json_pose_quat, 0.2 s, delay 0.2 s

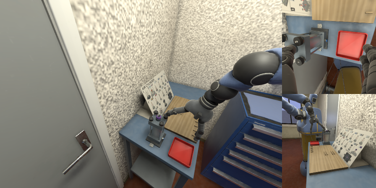R 531 -124 188, 13 32 -94, -33 -88 -34, 152, tips 0 -91 177, 15 91 178, -15 91 178. Base. Camera 142 12 618, 82 17 -55, 20 -98 0
{"arm": {"position": [0.531, -0.124, 0.188], "rotation": [0.171, -0.968, 0.179, -0.035], "gripper": 0.152, "thumb": [0.000, -0.091, 0.177], "index": [0.015, 0.091, 0.178], "middle": [-0.015, 0.091, 0.178]}, "base": [0.000, 0.000, 0.000]}

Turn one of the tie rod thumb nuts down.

{"arm": {"position": [0.531, -0.124, 0.182], "rotation": [0.172, -0.968, 0.179, -0.035]}}
